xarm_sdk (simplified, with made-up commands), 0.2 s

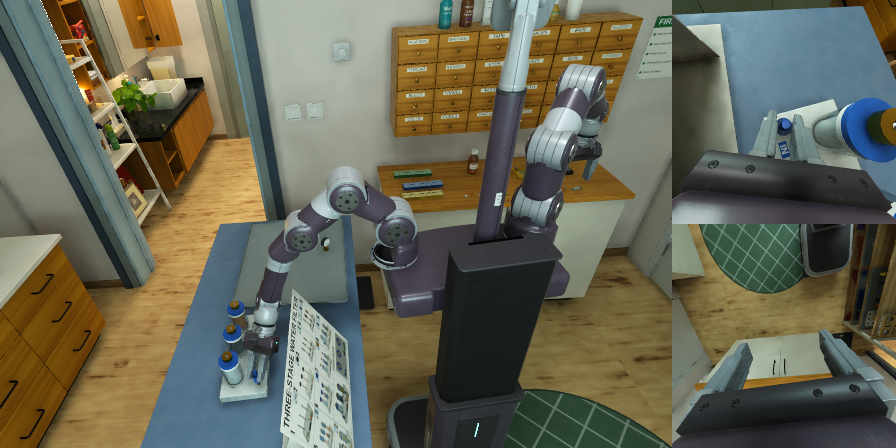R 295 -421 426, 0 0 -100, 0 100 0, 94. L -44 642 82, -56 27 -78, 43 90 0, 22. Base. Camera -752 416 1111, 81 -5 -59, -11 -99 -6
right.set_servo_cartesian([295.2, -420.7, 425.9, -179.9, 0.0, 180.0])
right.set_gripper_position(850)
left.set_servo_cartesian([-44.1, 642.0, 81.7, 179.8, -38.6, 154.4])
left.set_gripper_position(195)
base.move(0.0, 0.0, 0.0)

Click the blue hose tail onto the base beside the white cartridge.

right.set_servo_cartesian([295.3, -420.8, 425.8, -180.0, 0.0, 180.0])
left.set_servo_cartesian([-41.2, 643.4, 76.2, 179.8, -38.6, 154.4])
left.set_gripper_position(2)
base.move(-0.1, 0.2, 0.0)
